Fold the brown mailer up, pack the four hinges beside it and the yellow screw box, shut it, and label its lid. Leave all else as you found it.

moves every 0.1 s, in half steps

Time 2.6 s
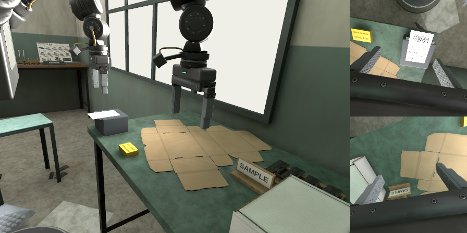C519 R514544374500600500446500584110e484460323 L433546450500600500446500584110e400432484

R500500500500500500460 L500500500500500500460
R491500509500476498460 L495500510500476502460
R476500521498438498460 L489498525500438502460
R462498536498410496460 L483498540502410504460
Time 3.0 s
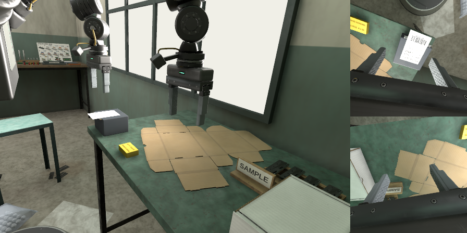C519 R511544376501600500425501567077e484459324 L432545452499600500425499567085e400433487

R455498545498402496460e500480520 L480498550502402504460e487504547
R452498549500402496460e499478524 L480498552502402504460e482504550
R451498547498402496460e499480526 L480498550502402504460e480506554
R446500550499400494460e501484530 L478500554501400506460e478508558
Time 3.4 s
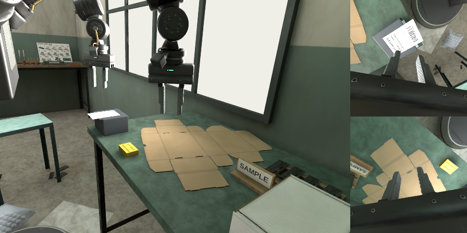C519 R502544385504600501401504512035e484456328 L429545462496600499401496512034e397434497

R444500554500400496465e502484536 L478500558501400506466e473508561
R444500556500402496500e502484538 L477500560500400504500e469508563
R444500554500402498500e504486541 L478500558500400502500e465508563
R444502552500402498500e504488541 L480500554500402502500e463510558
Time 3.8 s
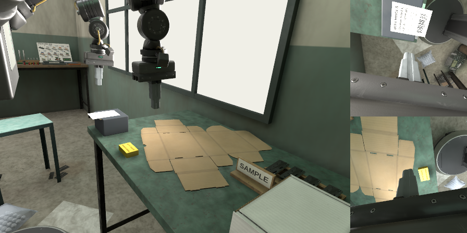C519 R489544397505600504421507439000e484452336 L423545475495600495422493438000e390436510

R446502548500400500500e503490543 L482500550500402502500e462510554
R448502549500400500500e501492542 L482500550500400502500e461524566
R448502549500400500500e501492546 L482500550502400500500e458530568
R446504548500402500500e501494548 L482500552502402500500e457524558
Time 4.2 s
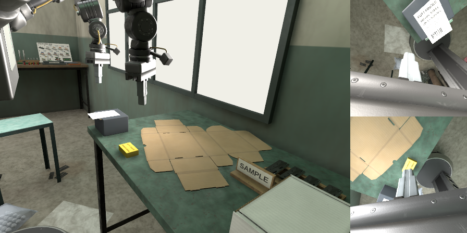C519 R479544407502600506480507402000e485450345 L420545485499600493480493402000e382440523

R446504548500402500500e500492552 L482500552500402500500e457512546
R447502546500400502500e500492556 L484500553500400500500e455508539
R449502545500402502500e496492558 L484500551500400500500e457520546
R462502534502426500500 L486500539500426500500e468528539
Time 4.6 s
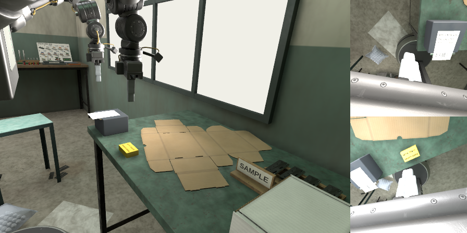C519 R468545416497600506546507411000e484449357 L417545495503600493546493412000e373443532

R480502518502462500500 L492500521500462500500e483520522
Le498506504
L502498496
hold
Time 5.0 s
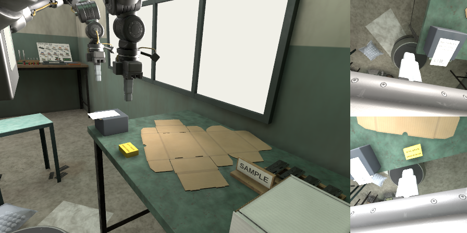C519 R467545417496600506554507416000e484448359 L416545496504600494554493416000e370446535

hold
hold
R498498504 L498502502
L498500502
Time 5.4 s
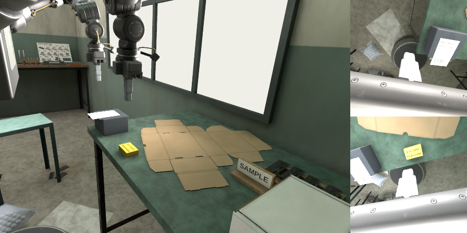C519 R467545418496600506554507416000e484448359 L416545497504600494554493416000e370445535

hold
L500500500
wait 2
R500498500 L500498500
R500490500e500490502 L500488500e502490500
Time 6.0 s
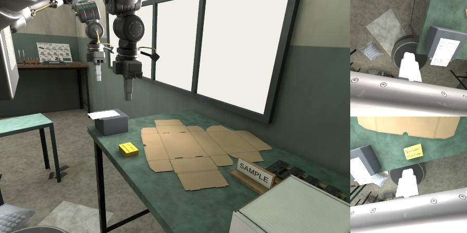C519 R467545418496600506554507416000e484448360 L416545497504600494554493416000e370446535

R500474500e500474502 L500472500e502474500
R500458500e500458502 L500458500e500458500
R500446500e498450500 L498446500e498450498
R500440500e496446498 L498442500e496446498
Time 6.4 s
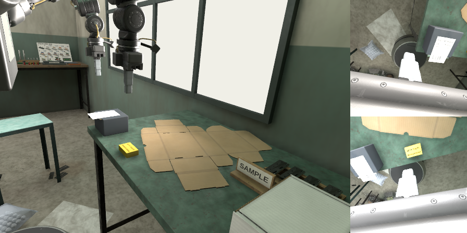C519 R467539418496600506554507416000e484441360 L416539497504600494554493416000e370438535

R500446500e498450500 L500446500e498450498
R500454500e500454500 L500454498e502454498
R500456500e500456502 L500456500e502456500
R500462500e502458504 L500462500e504458500
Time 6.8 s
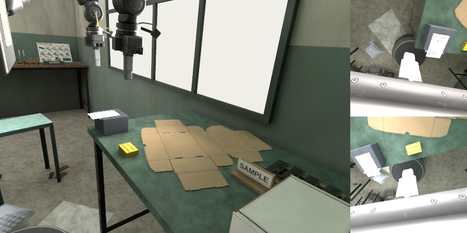C519 R467527418496600506554507416000e483431359 L416527497504600494554493416000e370428535

R498476500e503470506 L500474500e508470501
Re504488504
hold
hold
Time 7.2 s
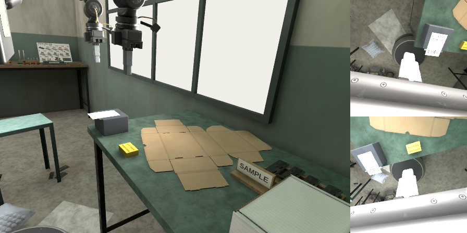C519 R466524418496600506554507416000e484427360 L416524497504600494554493416000e371424535

hold
hold
R500498498
B500500496
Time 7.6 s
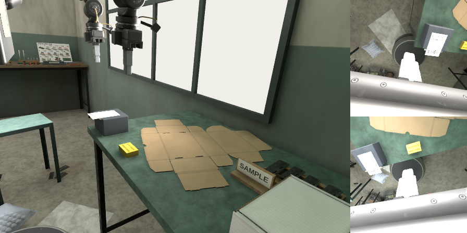C519 R466524418496600506554507416000e484427360 L416524497504600494554493416000e370424535

B500500487
B500500476
B500500466
L502498496 B500500458
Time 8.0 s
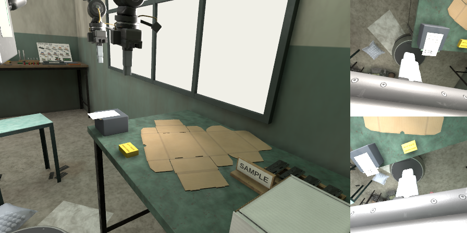C519 R467524413497600506550507414000e481427351 L420524494504600494550492414000e379424534

B500500450
R500498498 B500500442
L500500498 B500500435
B500500429
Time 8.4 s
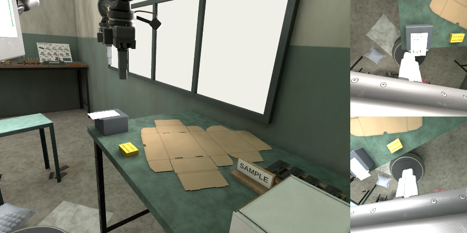C519 R468524391498600507533507406000e472427330 L437524480502600493533493406000e401424527

R500500496 B500500424
B500500422
B500500419
L500500500 B500500417
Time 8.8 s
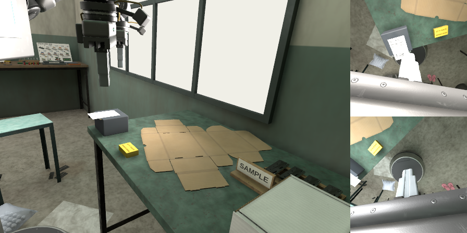C519 R463524364499600507511507401000e452427304 L453524457501600493511493401000e429424512

B500500417
B500500420
B500500422
L498498501 B500500427
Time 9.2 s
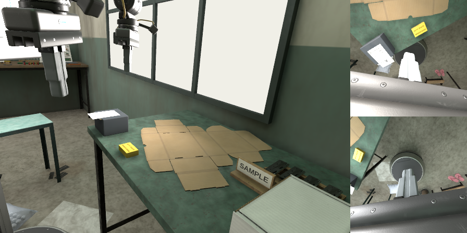C519 R451524338501600507487507401000e427427282 L464524431499600493487493401000e454424490

B500500433
B500500438
B500500445
B500500454
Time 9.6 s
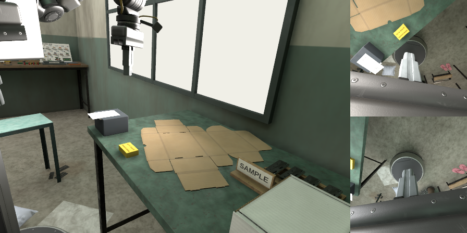C519 R439524322502600507470507405000e403427270 L468524412498600493470493405000e469424469

R500500503 L500500503 B500500463
B500500472
B500500481
L500500503 B500500491
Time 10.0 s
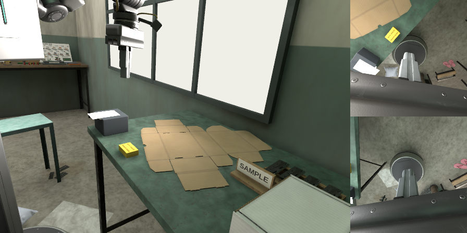C519 R430524313503600507460507409000e392427266 L468524399497600493460493409000e475424458

R503500503 L500500503 B505500498
B514500501
B527500501
B538500500
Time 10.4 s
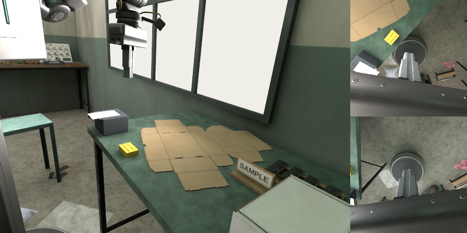C519 R435523311504600506460507409000e397427264 L472523397498600493460493409000e480424456

L509504495502500501500 B549500500
B556500500
R501500498 B563500500
B566500499
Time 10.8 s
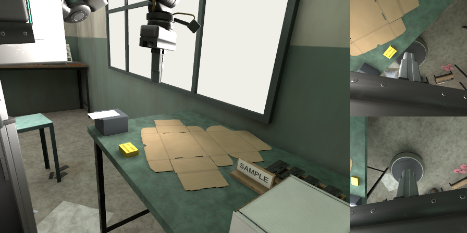C519 R453524303503600507460507409000e418427255 L491524389497600494460493409000e501424446

B566500499
B564500500
B560500500
B554500500
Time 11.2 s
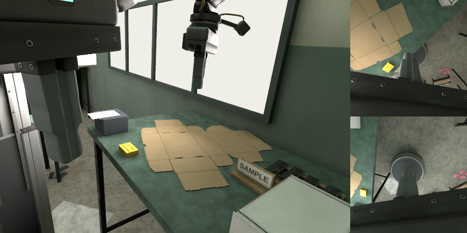C519 R482524290503600507460507409000e443427244 L520524376497600494460493409000e526424435

B545500499
B535500500
B523500500
B511500500
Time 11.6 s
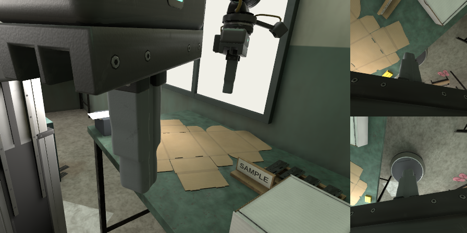C519 R497524283503600507460507409000e457427237 L535524369497600494460493409000e541424428

B503500504
B499500513
B499500524
R503500503 B500500535
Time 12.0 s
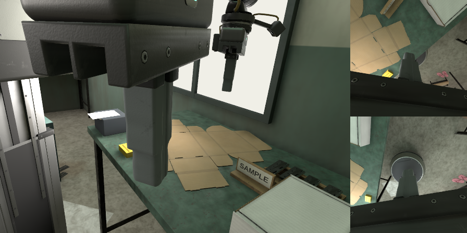C519 R499524286503600507463507408000e462427238 L534523373498600494463493407000e539424432

L504502504 B500500545
B500500554
R500498503 L499500504 B500500562
B500500568
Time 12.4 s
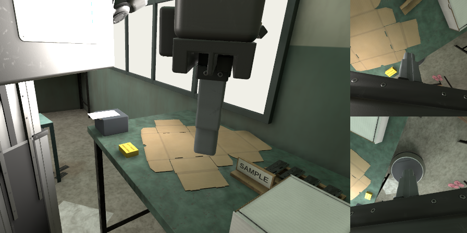C519 R512524300502600507477507403000e482427247 L533524392498600493477493403000e528424451

B500500574
R500500503 B500500577
B500500580
B500500581
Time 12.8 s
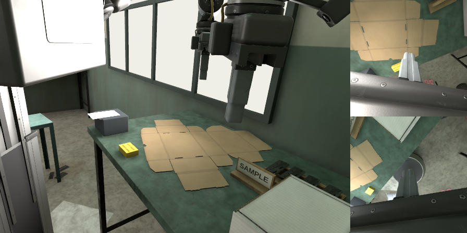C519 R525524323500600507500507400000e508427265 L525524417500600493500493400000e507424474

B500500580
B500500577
B500500574
B500500569
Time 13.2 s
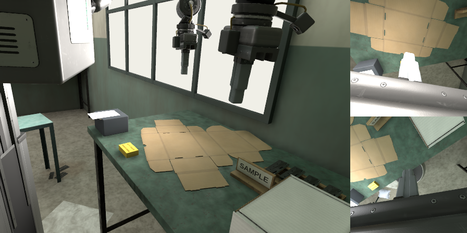C519 R532524350498600507523507403000e530427289 L511524441502600493523493403000e481424492

B500500563
B500500554
R500500498 B500500546
R500500496 B500500537
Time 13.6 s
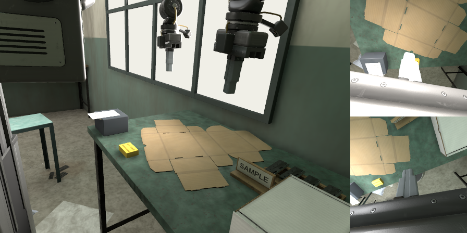C519 R534524369497600507539507408000e542427309 L497524456503600493539493408000e459424501

B500500526
L502500498 B500500514
R502500496 L504500496
hold
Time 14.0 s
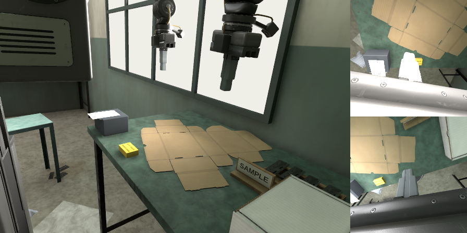C519 R534524375497600506544507410000e545427315 L493524460503600494544493410000e453424502

hold
hold
hold
R510540518496504498500 L520534522504504500500
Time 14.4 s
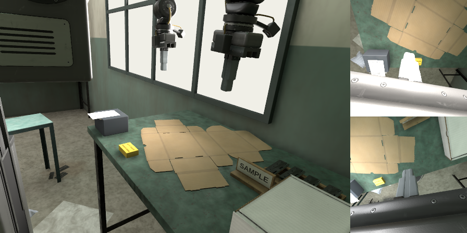C519 R534524375497600507543507410000e545427315 L493524459503600494543493410000e453424502

R522582534492510498500 L542568542506508502500
R532606542490512498500 L559588553508510504500e550578508
R536606546490512496500 L561590555508510504500
R530604544490512496500e515570584 L555588553508510502500
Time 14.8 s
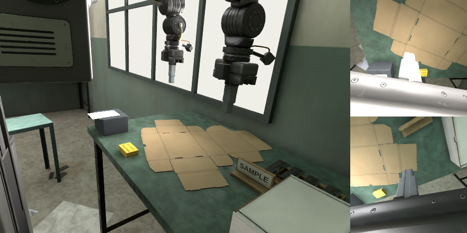C519 R540542382499600500537501407000e550440330 L504540468500600498538498407000e462437503

R526602540492512494500e509574584 L551584549508510500500e542580498
R524602538492514494500e503578580 L552582549508512500500e540582496
R528602540492512496500e497582576 L555584551510510502500e538584490
R528602540492512496500e495594566 L559586551510510502500e538580482
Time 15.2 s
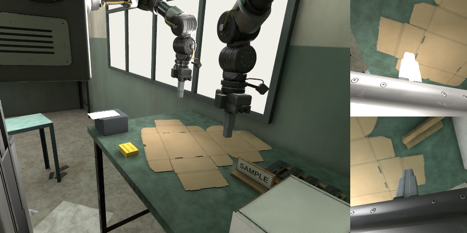C519 R545563390501600493528493404000e550456347 L514557479499600504531504405000e471453502

R524600534492510496500e493602552 L556586549508510502500e540578474
R514598520e490594538 L550584545508510500500e532578476
R506590508 L542584540508508500500e530584474
R500558502 L526588524506506500500
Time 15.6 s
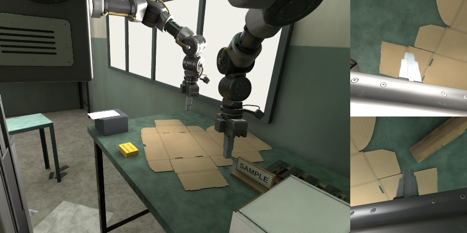C519 R549583395502599489524489403000e548474356 L524575489497600509525510404000e478470496

L512584510
L504554502
L500522502
hold
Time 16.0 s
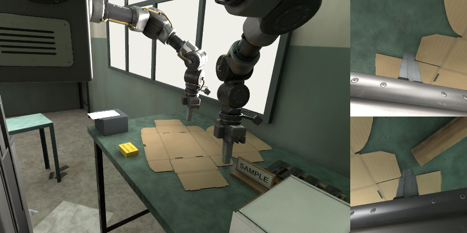C519 R549586395502599490524489404000e548476356 L526586490497599510523511403000e480479493

hold
hold
hold
hold
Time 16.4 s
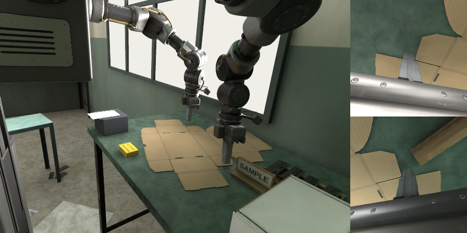C519 R549586395502599490524490403000e548476356 L526586490497599510523511403000e480479493

R500500498 L500498498
hold
hold
hold
R500520502500502500500e498524500 L502520500
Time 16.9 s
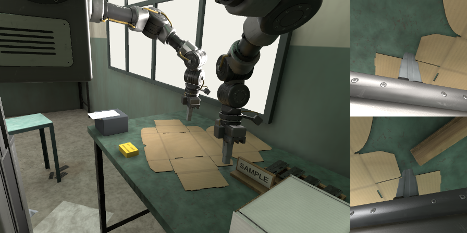C519 R549586395502599490524490403000e548476356 L526586490498599510523511403000e480479493

R500538504e496544500 L504538502
R500538502500502500500e496544500 L502540500e500542492
R502524502 L502526500e496532498
R500514500 L500514502e496520500
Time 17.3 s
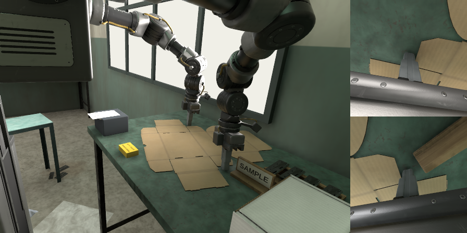C519 R549593396502599490523490403000e548484356 L526593490497599510523511403000e480486492

R498508500 L500508500
R498510500 L500510500
hold
hold
R498502502 L500502500
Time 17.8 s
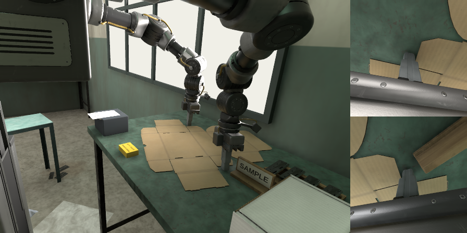C519 R549593396503599490523490403000e548484356 L526593490498599511523511403000e480487492

R498496502 L500496498
R498500504 L500498498
R498502504 L500502496
R496504510 L502504488
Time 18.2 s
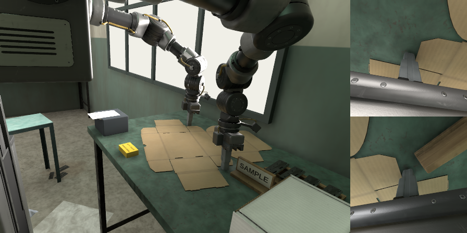C519 R549593396502599490523490403000e547484356 L526593490498599510523511403000e480486492

R494504516 L504504480
R494504518 L504502482
R498502512
R498498510 L502498494
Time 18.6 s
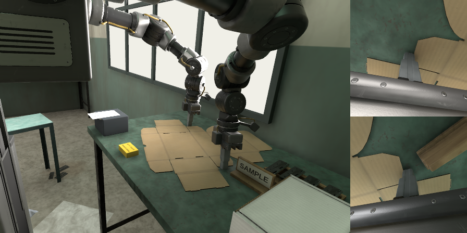C519 R548593397503599489523488403000e546484358 L527593488497599511523512403000e481486490

R498492510 L502492496496500498500
R498482510510500502500 L502482494490500498500
R496474512518500504500 L502474490482500496500
R494466516524500506500 L504468482478502494500
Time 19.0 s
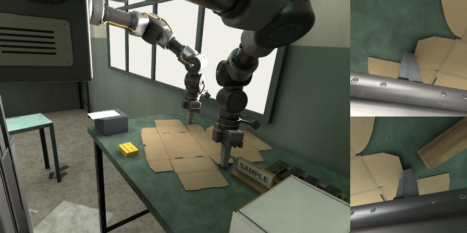C519 R548590398502600493523493403000e548482355 L527590488498600506524506403000e479484494

R494466520526500506500 L506466478476502494500
R494468524524500506500 L508470474476500494500
R494474524518500504500 L506476476480500496500
R500484502 L502486500
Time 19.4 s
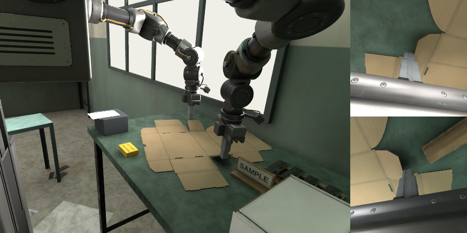C519 R547583400499600507523507403000e552479346 L527583485502600493524492403000e475481499

R506498474502500502500 L494500526498502500500
R510518460496500500500 L492518540504500500500
R506532466494500498500 L492532532506500500500
R502544484 L494546516506500502500
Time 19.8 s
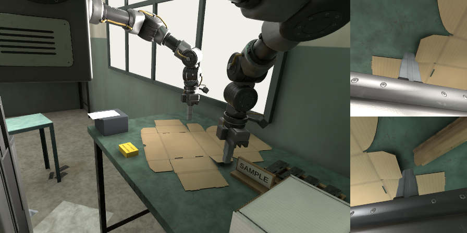C519 R549586395499600506523506403000e553480341 L526586491502600493523493403000e473483500

R500546498498500500500 L498548504
R500534502 L500532498
L502512500
L500500500
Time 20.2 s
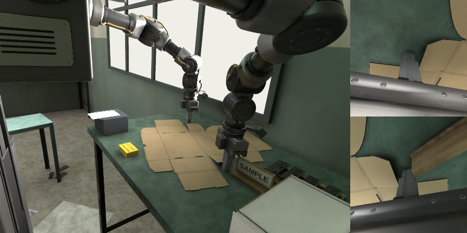C519 R549593394498600505523505403000e552485343 L526593491501600495523495403000e475487498

hold
R500500500
R498502506506500502500 L500500494492500498500
R494502516520500504500e508502466 L502502484480500494500
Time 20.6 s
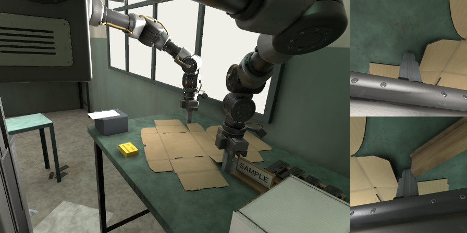C519 R549593394498600506522506403000e552485342 L526593491501600493523493403000e474487498

R492502524532498508500 L504502476470500492500
R490500528538498510500 L506500474462500492500
R492494528538500510500 L506494476462500492500
R498486520536502508500 L506484482462500490500
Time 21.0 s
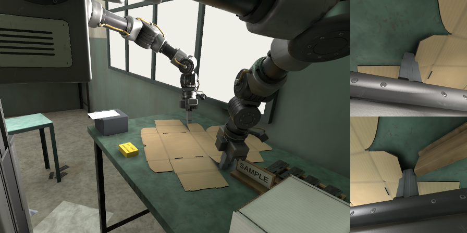C519 R547592398493596529522529407000e554488329 L527592487507595471522470407000e469491503

R496472528532500508500 L506472474468500492500
R490458540526500506500 L508460462476500494500
R487456556518500504500 L511462446486502496500
R487468560 L515470442494500498500
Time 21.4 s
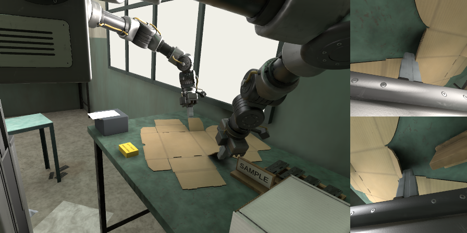C519 R546585405489589545520546414000e555489322 L528585480511589455520454414000e466490506

R487482566 L517484436
R485502568 L515500432
R485520564 L513518436
R487534554e485524560 L511534446e522522472
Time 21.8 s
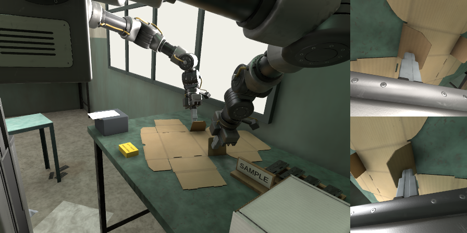C519 R543584418489588546520547414000e553490334 L531585467511588455520453414000e469491503

R490538542 L512538456
R492534534 L510534464
R494522524 L506522474
R496510514
